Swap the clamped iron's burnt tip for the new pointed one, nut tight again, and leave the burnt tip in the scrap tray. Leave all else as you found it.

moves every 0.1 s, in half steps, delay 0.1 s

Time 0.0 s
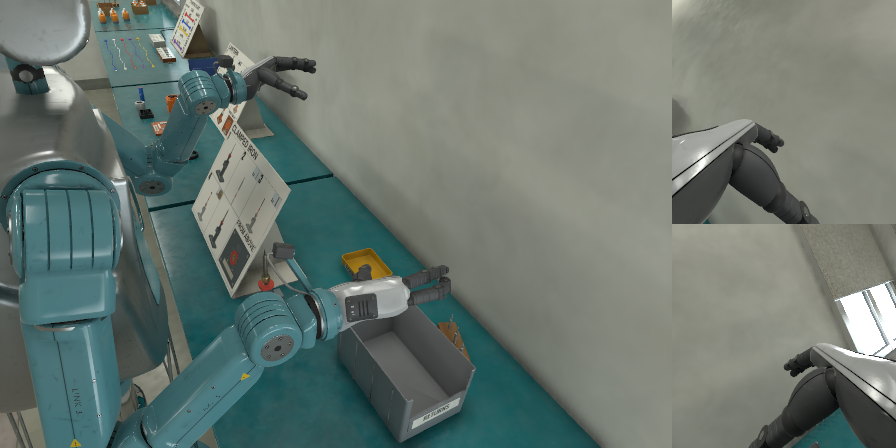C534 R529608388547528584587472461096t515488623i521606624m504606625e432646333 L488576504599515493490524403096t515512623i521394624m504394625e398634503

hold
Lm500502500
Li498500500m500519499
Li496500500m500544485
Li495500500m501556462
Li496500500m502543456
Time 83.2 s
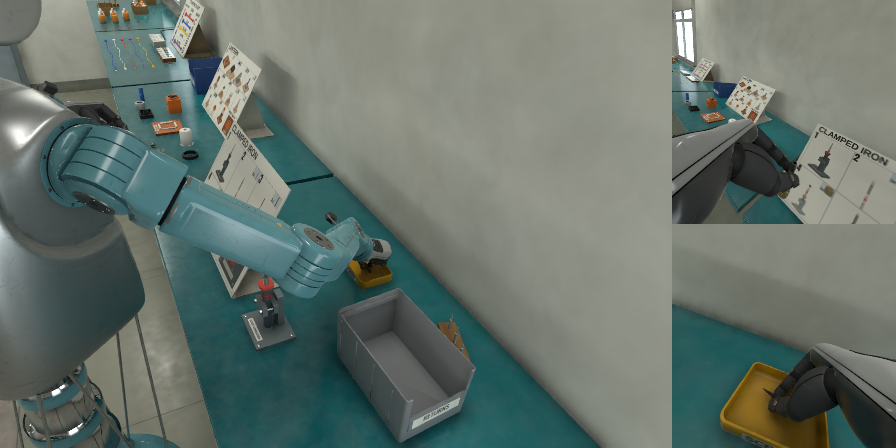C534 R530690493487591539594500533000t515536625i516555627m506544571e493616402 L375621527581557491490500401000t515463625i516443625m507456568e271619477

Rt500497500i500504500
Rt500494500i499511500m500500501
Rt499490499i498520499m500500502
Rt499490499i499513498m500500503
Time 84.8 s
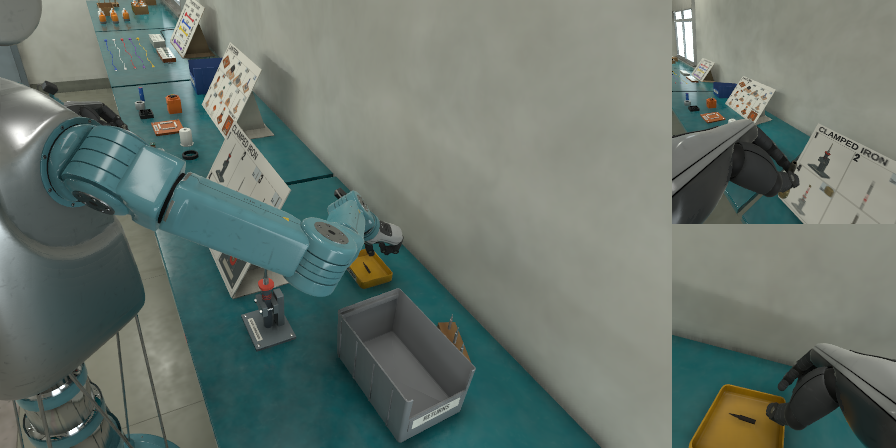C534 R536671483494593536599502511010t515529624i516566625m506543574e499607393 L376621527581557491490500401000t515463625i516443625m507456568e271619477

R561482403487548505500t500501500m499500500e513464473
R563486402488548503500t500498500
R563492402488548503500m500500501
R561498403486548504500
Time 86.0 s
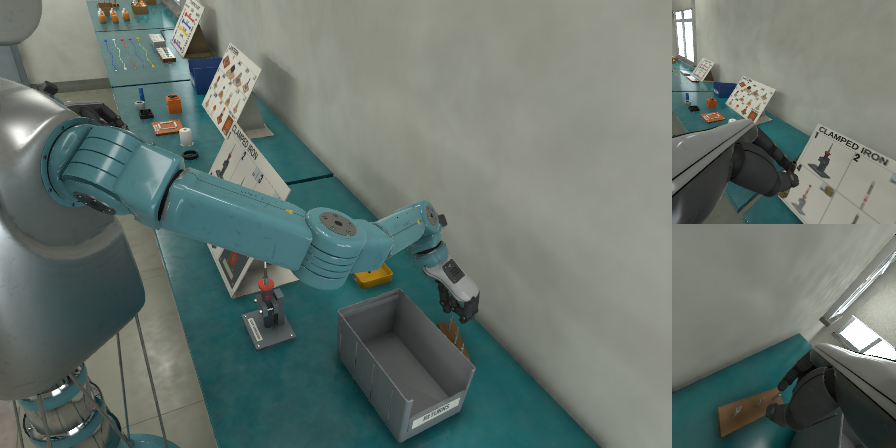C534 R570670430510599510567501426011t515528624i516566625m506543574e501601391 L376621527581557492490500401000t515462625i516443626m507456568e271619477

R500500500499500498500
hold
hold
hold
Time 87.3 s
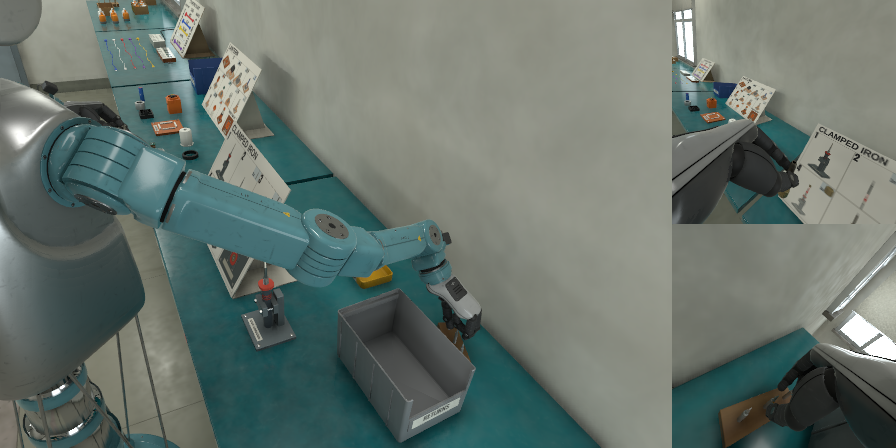C534 R572681430510599509566500425011t515528624i516566625m506543574e498608400 L376621527581557492490500401000t515462625i516443626m507456568e271619477

R501514502
Lt502494498i501507498
R500500500
R500500500498500501500
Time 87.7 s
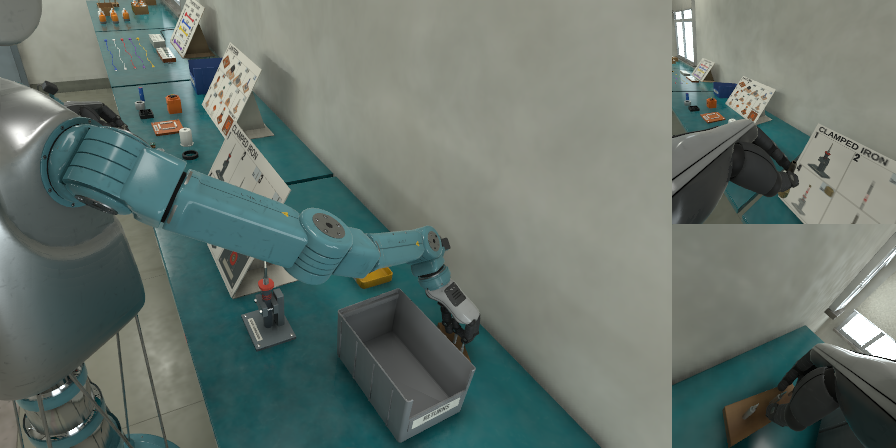C534 R573684430511599509566500425011t515528624i516566625m506543574e497609403 L376621527581557491490500401000t515462625i516443626m507456568e271619477

hold
R500500500500500500500
hold
hold
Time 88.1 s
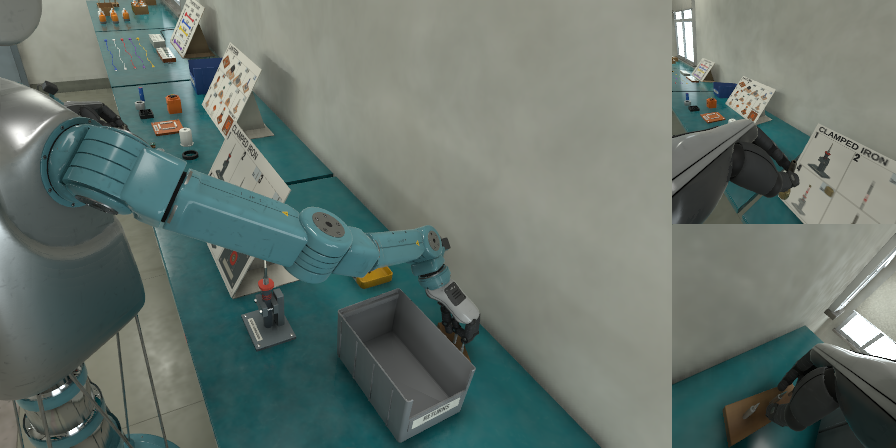C534 R573684430510599509566500425011t515528624i516566625m506543574e497609403 L376621527581557491490500401000t516463625i516443626m507456568e271619477

hold
R500502500t500503500i500498500
Rt500505500i500496500
hold
Rt500504500i500496500
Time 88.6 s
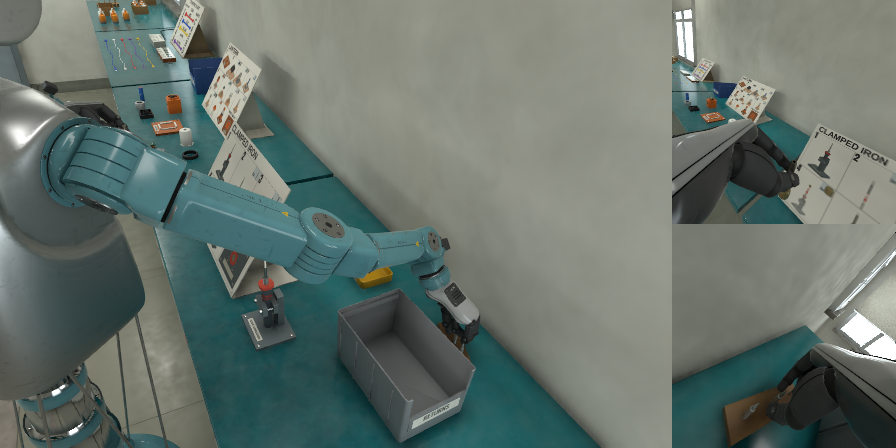C534 R573684430510599509566500425009t515530624i516564625m506543574e497609403 L376621527581557491490500401000t516463625i516443626m507456568e271619477

Rt500504500i500496500
Rt500504500i500496500
Rt500504500i500496500
Rt500504500i501495500
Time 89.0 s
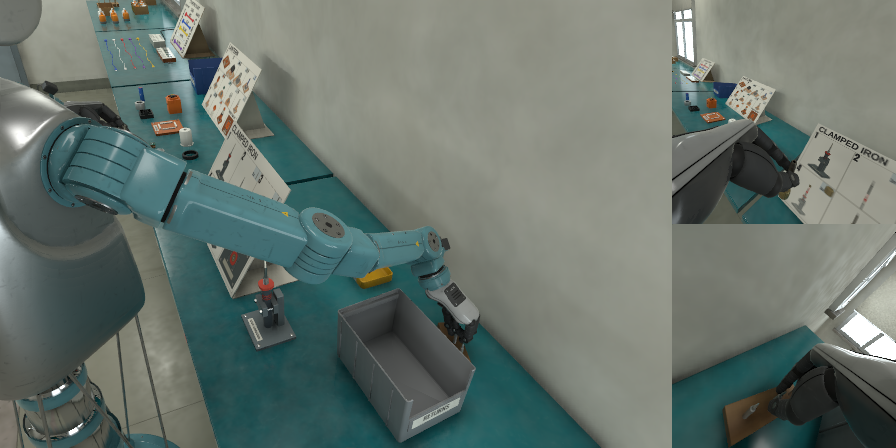C534 R573684430510599509566500425001t515535624i516559625m506543574e497609403 L376621527581557491490500401000t516463625i516443626m507456568e271619477

Rt500504500i501495500
Rt500504500i501495500
Rt500502499i500498499m500500499 Lt500494499
Rm500500498
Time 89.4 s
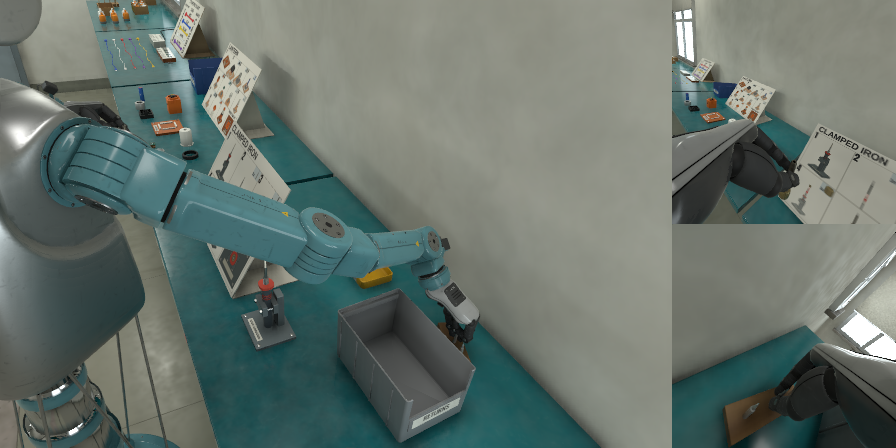C534 R573684430510599509566500425000t515538625i516556626m506543574e497609403 L376621527581557491490500401000t516463625i516443626m507456568e271619477

Rm500500497
hold
hold
R498492501
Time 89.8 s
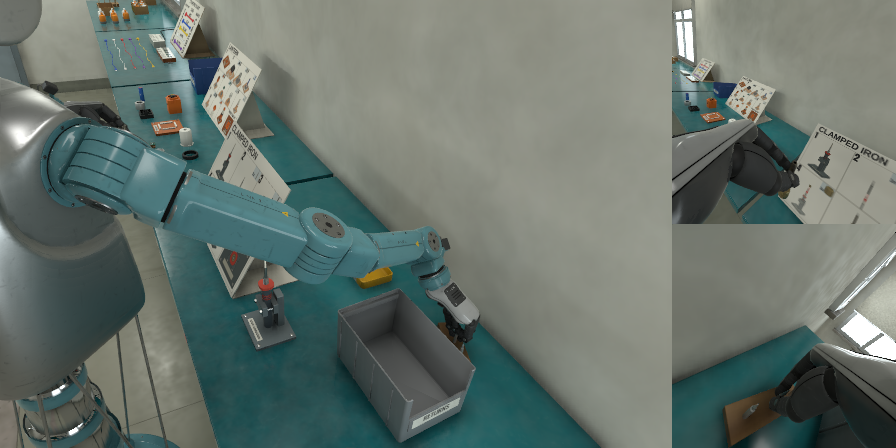C534 R573684430510599509566500425000t515538624i516556625m506544572e497609403 L376621527581557491490500401000t515463625i516443626m507456568e271619477

R498480501
R500470500
R500464500
R500464500
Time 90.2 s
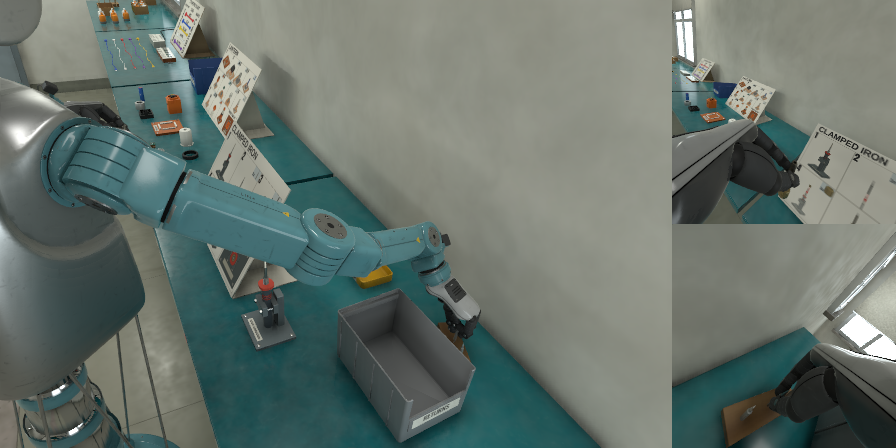C534 R573681430511599509566500425000t515538624i516556625m506544571e498608400 L376621527581557491490500401000t515463625i516443626m507456568e271619477

R500468500
R500482500
hold
Rt500503499i500497499m500500499
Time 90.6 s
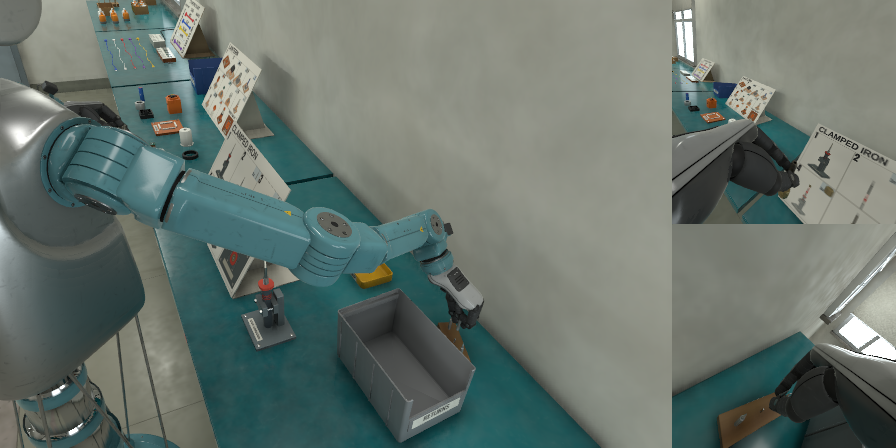C534 R573674430511599509566500425000t515538624i516556625m506544571e500605397 L376621527581557491490500401000t515463625i516443626m507456568e271619477

hold
hold
hold
Rt500501500
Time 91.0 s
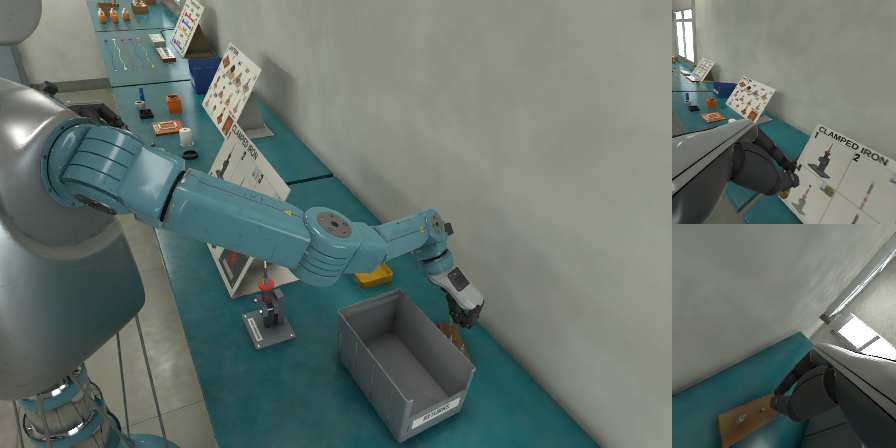C534 R573674430510599509566500425000t515540623i516554625m506544570e500605397 L376621527581557491490500401000t515463625i516443626m507456568e271619477

Rt500502501i500498501m500500504
hold
Rt500503500i501497500
Ri501496499
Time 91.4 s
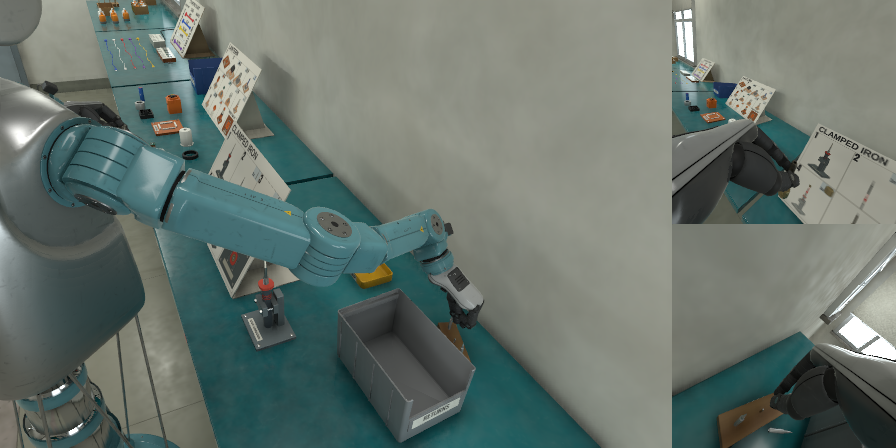C534 R573674430510599509566500425000t515540624i516554626m506543573e500605397 L376621527581557491490500401000t515463625i516443626m507456568e271619477

Rt500503499i501496499m500500498
Rt500501500i500501500m500500498
Rt499487503i498515503m500500499
Rt499471503i498531503m500500501
Rt501460501i499543500
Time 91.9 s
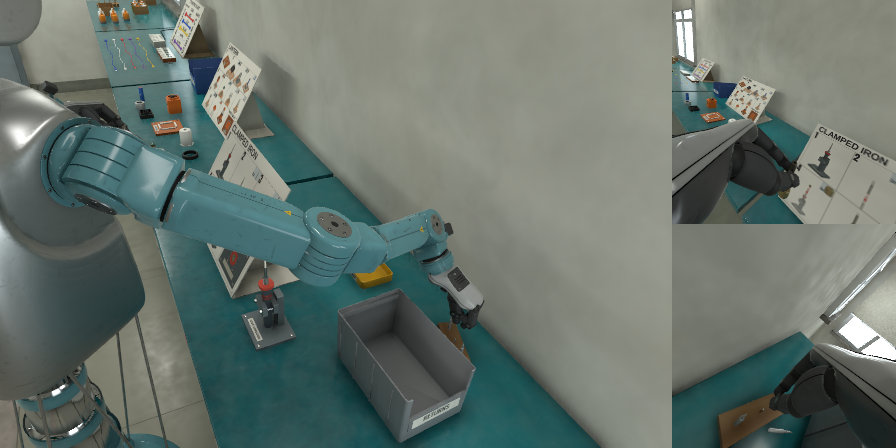C534 R573674430510599509566500425002t515535626i516560628m506544573e500605397 L376621527581557491490500401000t515463625i516443626m507456568e271619477

Rt501462497i500539495
Rt501472495m500500501
Rt500483496
Ri500507498
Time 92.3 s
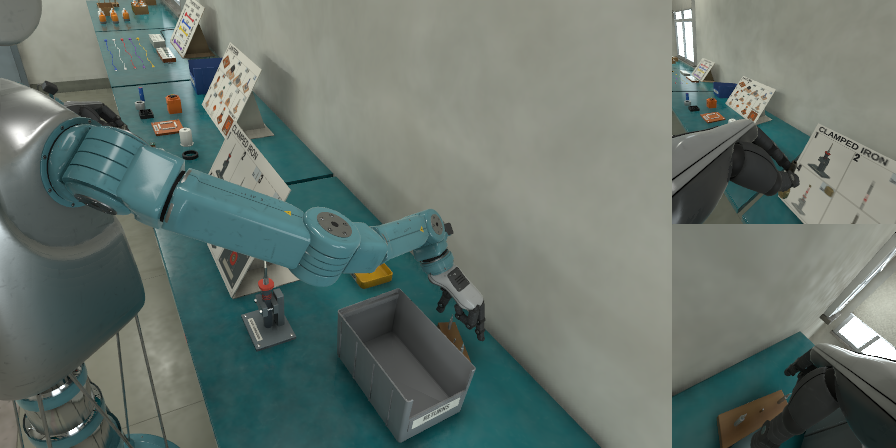C534 R573674430510599509566500425063t516493624i515600626m506543574e500605397 L376621527581557491490500401000t515463625i516443626m507456568e271619477

hold
hold
hold
R499500498
R496500495 B501498501
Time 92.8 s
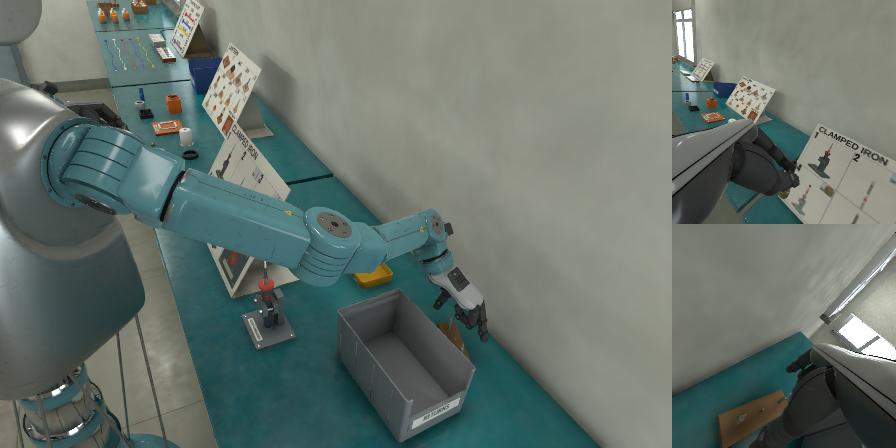C534 R573674430510599509566500425072t515487623i515605624m506543574e500605397 L376621527581557491490500401000t515463625i516443626m507456568e271619477

R490500491500502500500 B502495503
R486500487 B504493505
R483502479500502500500 B505491506
R477500477500504500500 B506489507
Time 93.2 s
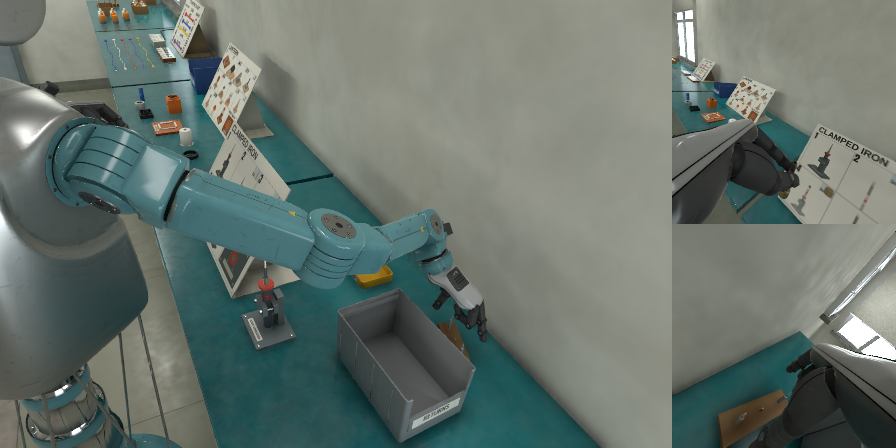C534 R572674430511599509566500425072t515487623i515605624m506543574e502604395 L376621527582557492490500400000t515463625i516443626m507456568e273619476

R474500474 B506487507
R474500474 B506487508
R474500474501504502500 B506488508
R475500478 B506489507
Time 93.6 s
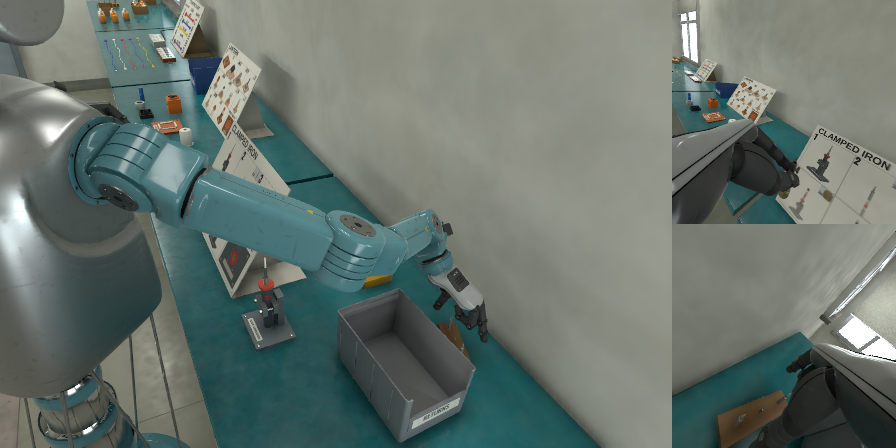C534 R573675430511599509566499425072t515487623i515605624m506543574e509601390 L380621528582557494493500400000t515463625i516443626m507456568e277619475

R479500481 B505490506
R485500485500502500500 B504493505
R491498489 B503495503
R494498496
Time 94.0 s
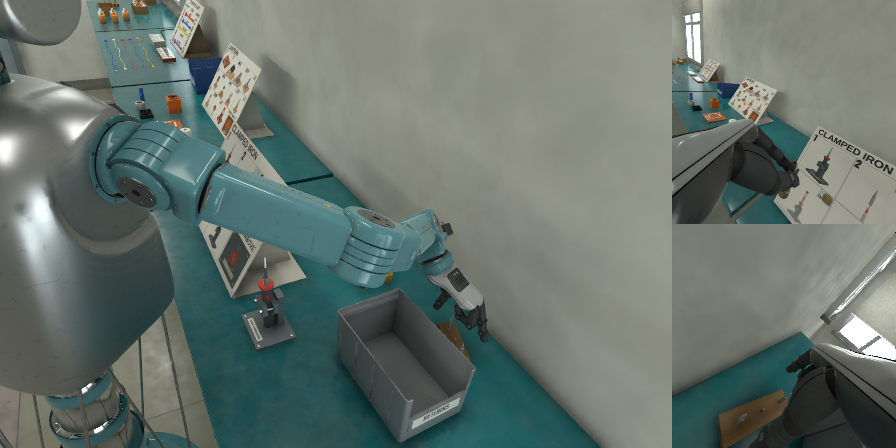C534 R573675430511599509566500425072t515487623i515605624m506543574e515597388 L382621529582557496495500400000t515463625i516443626m507456568e280619473

hold
hold
hold
hold
